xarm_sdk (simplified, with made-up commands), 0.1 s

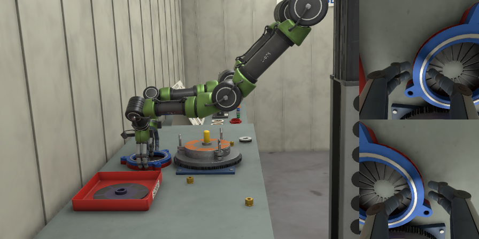R 680 -79 28, 0 -3 -100, 0 -100 3, 36, tips 0 -27 145, 12 26 146, -12 26 146. L 680 82 28, 0 3 -100, 1 -100 -3, 36, tips 0 28 145, 12 -26 146, -12 -26 147. Base. Camera 301 1611 519, 15 -97 -20, -99 -14 -6
right.set_servo_cartesian([680.2, -79.1, 28.4, 178.3, -0.1, 0.3])
right.set_gripper_position(240)
right.move_thumb(0.0, -26.9, 145.3)
right.move_index(11.5, 26.0, 146.4)
right.move_middle(-11.5, 25.7, 146.3)
left.set_servo_cartesian([680.3, 81.7, 28.3, -178.0, 0.0, 0.4])
left.set_gripper_position(245)
left.move_thumb(0.0, 27.6, 145.4)
left.move_index(11.5, -25.7, 146.5)
left.move_middle(-11.5, -26.0, 146.6)
base.move(0.0, 0.0, 0.0)

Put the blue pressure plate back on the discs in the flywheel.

right.set_gripper_position(188)
right.move_thumb(0.0, -22.9, 145.2)
right.move_index(11.5, 22.0, 146.4)
right.move_middle(-11.5, 21.7, 146.3)
left.set_servo_cartesian([680.5, 81.6, 28.4, -178.0, 0.0, 0.4])
left.set_gripper_position(183)
left.move_thumb(0.0, 22.6, 145.4)
left.move_index(11.5, -20.7, 146.5)
left.move_middle(-11.5, -21.0, 146.7)
base.move(0.1, 0.0, 0.0)
